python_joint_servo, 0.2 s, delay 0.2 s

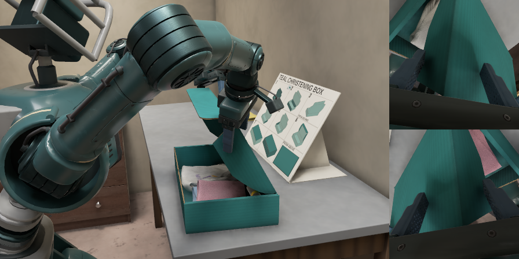R joints 139 35 -126 106 -39 57 -89, 427 -74 225, 6 42 -90, -66 -66 -35, 78. L joints 127 54 -115 89 133 -85 59, 468 245 225, -4 -42 -91, 47 -81 35, 79. Torso joints 271. Base. Camera 148 -862 497, 22 93 -29, 97 -24 -4
right.servo_j([2.434, 0.614, -2.191, 1.848, -0.680, 0.997, -1.552])
right.gripper.move(0.078)
left.servo_j([2.212, 0.948, -2.014, 1.552, 2.323, -1.481, 1.029])
left.gripper.move(0.079)
torso.move(0.271)
base.move(0.000, 0.000, 0.000)

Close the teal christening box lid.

right.servo_j([2.433, 0.621, -2.200, 1.888, -0.698, 0.969, -1.533])
left.servo_j([2.209, 0.974, -2.019, 1.595, 2.309, -1.465, 1.039])
left.gripper.move(0.078)
